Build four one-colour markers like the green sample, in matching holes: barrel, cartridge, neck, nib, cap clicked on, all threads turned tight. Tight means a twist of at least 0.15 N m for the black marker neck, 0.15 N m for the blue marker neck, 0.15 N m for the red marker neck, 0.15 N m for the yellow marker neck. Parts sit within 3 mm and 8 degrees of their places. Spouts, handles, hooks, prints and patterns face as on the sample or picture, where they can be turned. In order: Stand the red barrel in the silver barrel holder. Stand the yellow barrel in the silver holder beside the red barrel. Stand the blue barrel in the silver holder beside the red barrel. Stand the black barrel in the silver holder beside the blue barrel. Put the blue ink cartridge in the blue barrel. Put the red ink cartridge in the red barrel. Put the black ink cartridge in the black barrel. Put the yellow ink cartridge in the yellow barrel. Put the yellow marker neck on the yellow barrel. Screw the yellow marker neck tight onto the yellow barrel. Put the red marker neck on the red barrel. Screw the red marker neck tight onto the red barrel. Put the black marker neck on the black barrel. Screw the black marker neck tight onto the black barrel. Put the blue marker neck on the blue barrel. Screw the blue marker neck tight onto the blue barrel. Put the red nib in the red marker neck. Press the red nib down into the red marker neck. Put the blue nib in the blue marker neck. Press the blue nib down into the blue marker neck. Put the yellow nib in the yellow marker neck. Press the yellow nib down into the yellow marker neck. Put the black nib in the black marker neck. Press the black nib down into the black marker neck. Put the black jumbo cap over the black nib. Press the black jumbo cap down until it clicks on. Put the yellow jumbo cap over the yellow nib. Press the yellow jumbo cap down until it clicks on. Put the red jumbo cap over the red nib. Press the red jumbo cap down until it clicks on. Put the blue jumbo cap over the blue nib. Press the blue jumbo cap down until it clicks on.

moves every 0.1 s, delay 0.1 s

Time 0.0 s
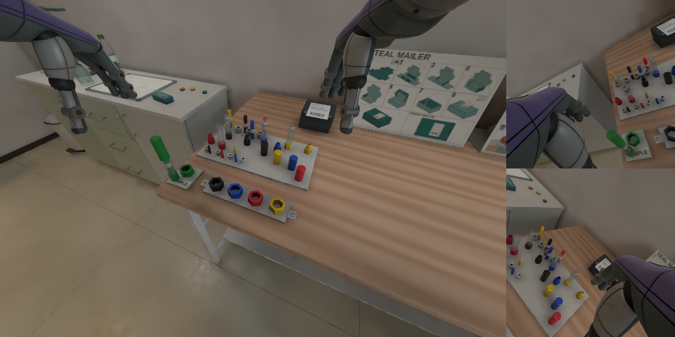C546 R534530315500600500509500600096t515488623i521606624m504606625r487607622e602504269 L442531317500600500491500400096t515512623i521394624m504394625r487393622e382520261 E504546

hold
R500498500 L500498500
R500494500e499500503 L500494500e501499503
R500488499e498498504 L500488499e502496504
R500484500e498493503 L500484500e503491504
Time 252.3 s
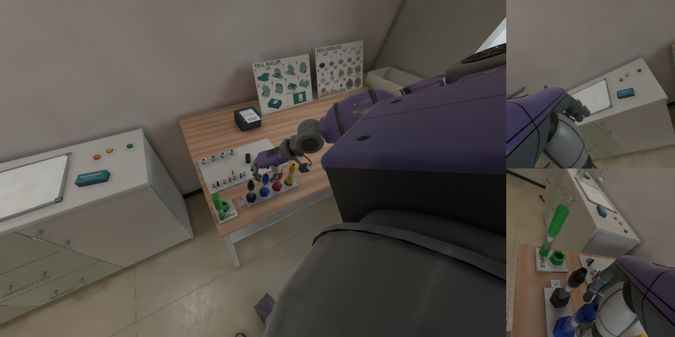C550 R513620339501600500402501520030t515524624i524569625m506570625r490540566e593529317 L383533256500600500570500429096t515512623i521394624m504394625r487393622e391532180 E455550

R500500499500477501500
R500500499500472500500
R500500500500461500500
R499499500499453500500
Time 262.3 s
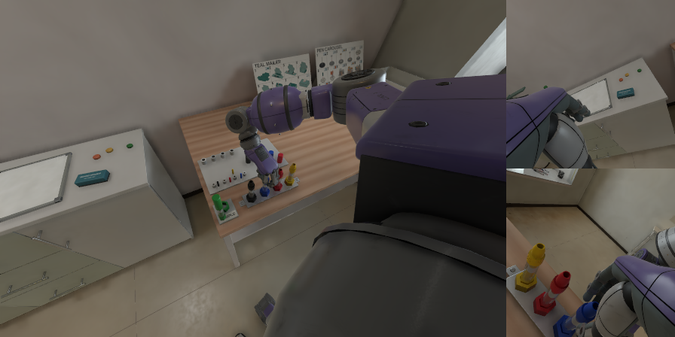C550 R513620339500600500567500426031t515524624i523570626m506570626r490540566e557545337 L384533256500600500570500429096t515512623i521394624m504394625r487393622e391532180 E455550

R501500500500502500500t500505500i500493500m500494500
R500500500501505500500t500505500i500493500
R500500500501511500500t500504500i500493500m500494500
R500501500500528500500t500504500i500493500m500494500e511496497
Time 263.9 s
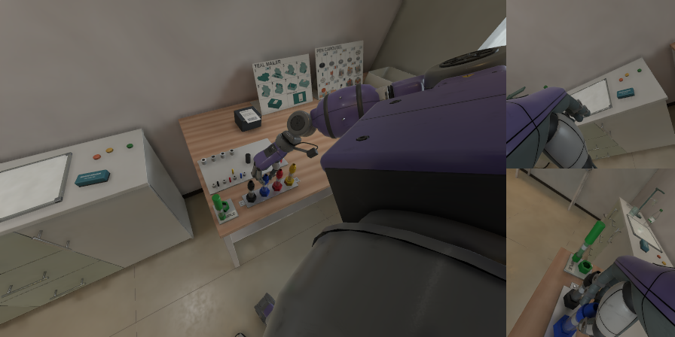C550 R513620339501600500402501479015t514531624i526559626m506561625r490540559e590531320 L383533256500600500570500429096t515512623i521394624m504394625r487393622e391532180 E455550

R500500499500524500500e508496494
R500500500500522500500t505528489i495484494m499486493r500501499
R500500500500521500500
R500500500500521500500t505522492i496487495m499489495r500501499
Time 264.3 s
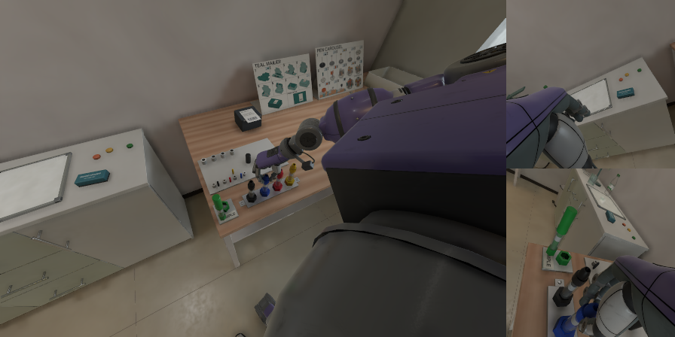C550 R513620339501600500401501514015t514531624i526559625m506561625r490541557e594529316 L384533255500600500570500429096t515512623i521394624m504394625r487393622e391532180 E455550

R500500500500521500500m500489495r500501499
R500500500500524500500
R500500501500529500500
R500500501500532500500t507527490i496485494m499486494
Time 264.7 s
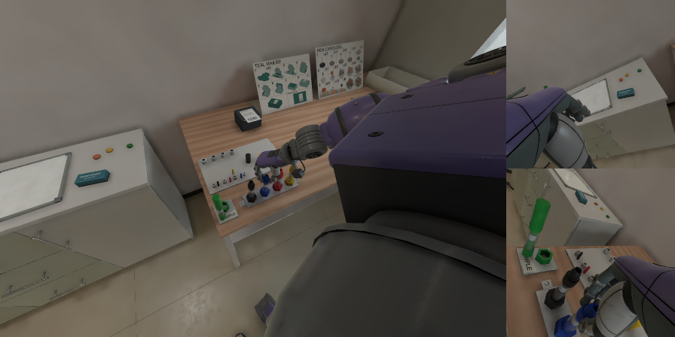C550 R513620339501600500410501544015t514530624i525559626m506561625r490543556e595529315 L384533255500600500570500429096t515512623i521394624m504394625r487393622e391532180 E455550

R500500501501534500500t508530488i496483494m499485493
R500500501501535500500t508524491i496487495m499487494
R500500500500535500500t508523492m499488495
R500500500500535500500t508525491m499487494
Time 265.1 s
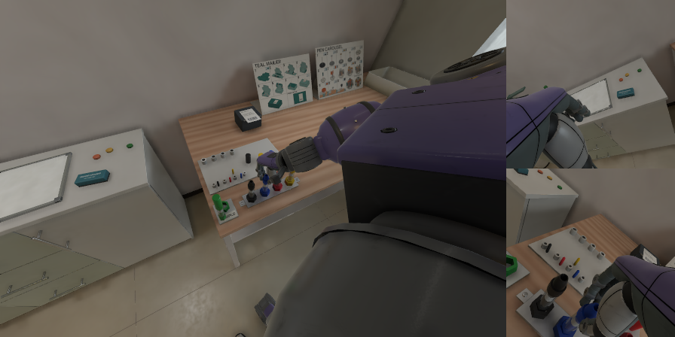C550 R513620339500600500447500585015t513530624i525559626m507561625r490543555e591533319 L384533255500600500570500429096t515512623i521394624m504394625r487393622e391532180 E455550

R501500500500535500500t509528490i497485494m499486494e472513519
R501500500500531500500t510531487i497483493m499484492
R501500501500521499500t511532487m499483492
R501500500500515499500t512532486
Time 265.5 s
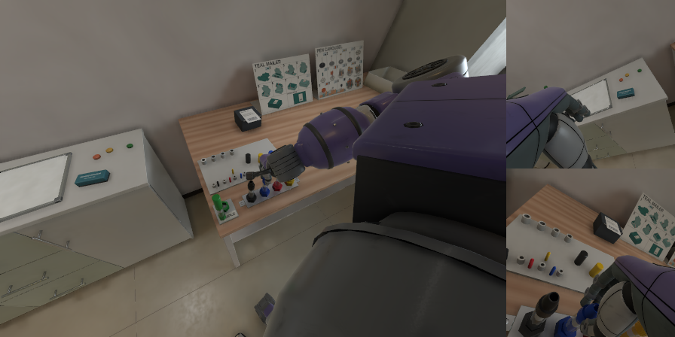C550 R513620339499600500493500600015t511530624i524559626m506562626r490543555e581538326 L383533256500600500570500429096t515512623i521394624m504394625r487393622e391532180 E455550

R501500500500513499500
R500500500500500500500
hold
Rt513532486i496483493m498483491
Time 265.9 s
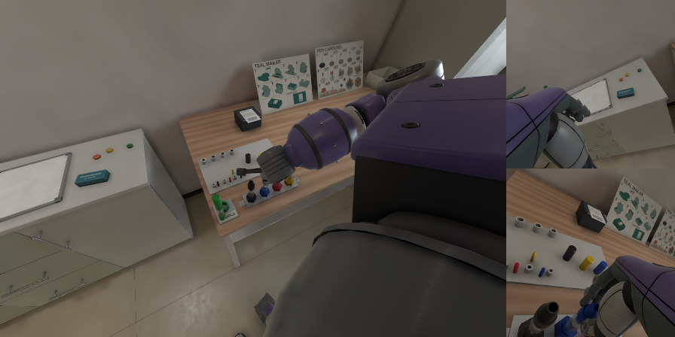C550 R513620339500600500506500600015t511530624i525559625m508562626r490543555e578539328 L383533256500600500570500429096t515512623i521394624m504394625r487393622e391532180 E455550

hold
hold
hold
R500500500500503500500t514532486
R500500500500505500500
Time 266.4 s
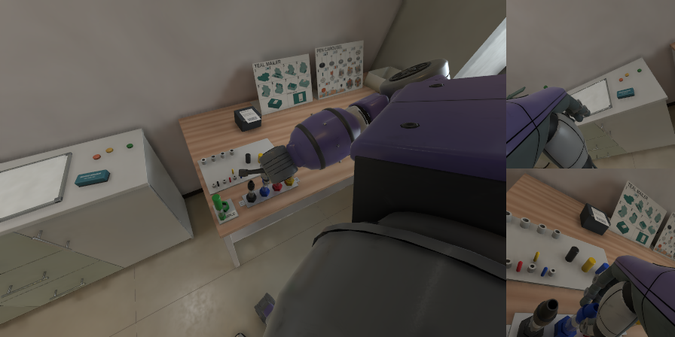C550 R513620339500600500504500600015t512530624i525559626m508562625r490543555e578539328 L383533256500600500570500429096t515512623i521394624m504394625r487393622e391532180 E455550

R500500500500506500500
R500500500500506500500
R500500500500504500500
Rt515533485m497482491
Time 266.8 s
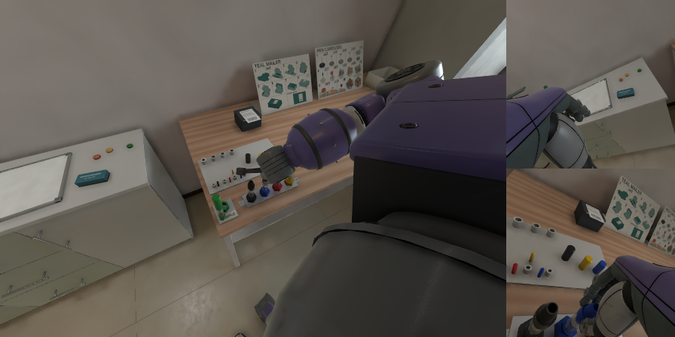C550 R513620339500600500511500599015t513530624i525559626m508562625r490543555e577540329 L383533256500600500570500429096t515512623i521394624m504394625r487393622e391532180 E455550

hold
hold
Rt508517495i497491497m500491496
Rt499500500i500499500m501500500
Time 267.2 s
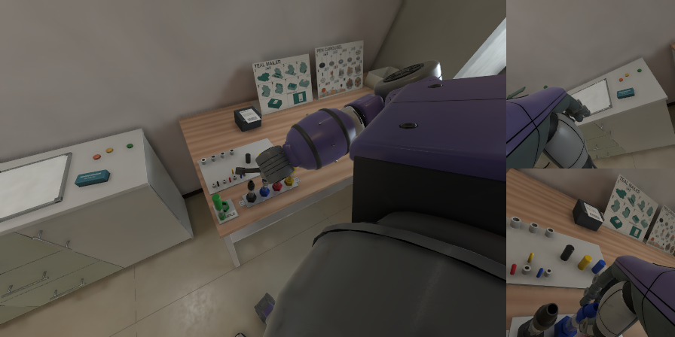C550 R513620339500600500512500599015t513530624i525559626m505561625r490543555e576540329 L383533256500600500570500429096t515512623i521394624m504394625r487393622e391532180 E455550

R500499500500500500500t500499500i500501500m501501500
R500499500500499500500t500499500i500501500m501502500
Rt501499500i500502500m501502500
R500499500500499500500t501498500i500503500m501503500
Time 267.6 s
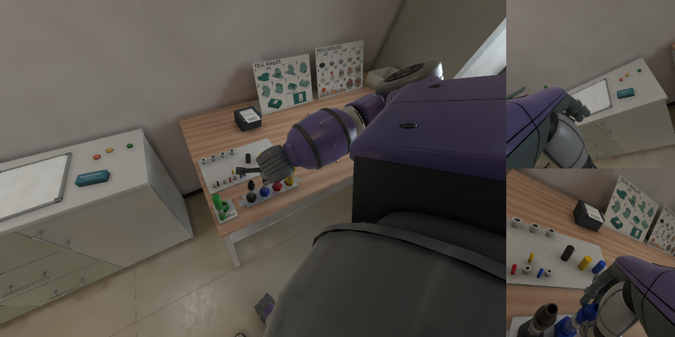C550 R513620339500600500511500599020t512528624i525561626m507564626r490543555e577540329 L383533256500600500570500429096t515512623i521394624m504394625r487393622e391532180 E455550

R500494500t502492500i500511499m500507500r500499504
R500488500t502493500i499510499r500499505
R500482500t502497500i499507499r500499505
R500477500r500499506
